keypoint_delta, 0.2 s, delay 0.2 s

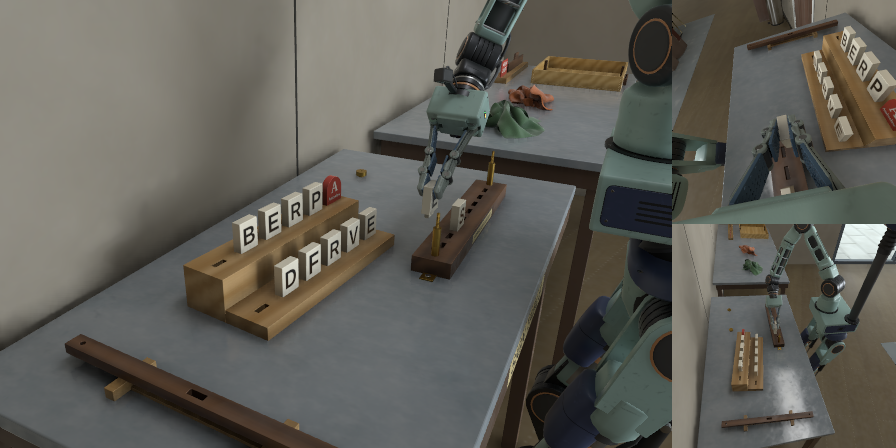R 168 349 941, -35 67 -66, -89 -1 46, 15. Base. Camera 1292, 0 41 91, 100 -1 0

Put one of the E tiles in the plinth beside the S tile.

R541529533492500506518501491
